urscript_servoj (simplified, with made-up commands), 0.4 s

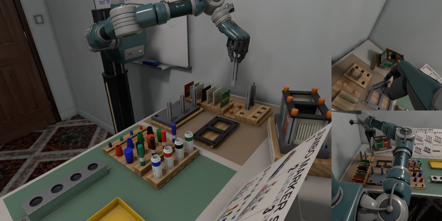R joints 106 11 -93 68 73 -77 58, 683 51 259, -1 -3 -100, 100 1 -1, 5, tips 15 32 124, 16 58 125, 6 45 63, -10 42 58, -21 41 52. Torso joints 650. Base. Camera 1071 -715 490, -64 62 -46, 72 69 -8
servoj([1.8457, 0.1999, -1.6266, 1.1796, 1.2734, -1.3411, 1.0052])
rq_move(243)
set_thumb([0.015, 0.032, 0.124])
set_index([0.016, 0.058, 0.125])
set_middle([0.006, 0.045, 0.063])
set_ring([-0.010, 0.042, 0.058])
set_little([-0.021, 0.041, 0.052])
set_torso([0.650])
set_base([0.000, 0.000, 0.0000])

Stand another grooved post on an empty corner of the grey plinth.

servoj([1.9231, 0.4313, -1.6447, 1.5690, 1.3331, -1.4863, 1.0940])
rq_move(255)
set_thumb([0.016, 0.040, 0.122])
set_index([0.017, 0.051, 0.123])
set_ring([-0.010, 0.042, 0.057])
set_base([0.000, 0.000, -0.0002])
